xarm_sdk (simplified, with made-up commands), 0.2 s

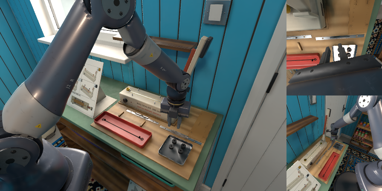R 327 -409 80, 0 0 -100, -35 -94 0, 28. Base. Camera -168 -311 600, 81 4 -59, 1 -100 -6
arm.set_servo_cartesian([327.0, -408.7, 80.0, -179.8, -0.1, -20.2])
arm.set_gripper_position(216)
base.move(0.0, 0.0, 0.0)

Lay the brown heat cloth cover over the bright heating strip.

arm.set_servo_cartesian([310.8, -446.5, 71.4, -180.2, -0.4, -24.0])
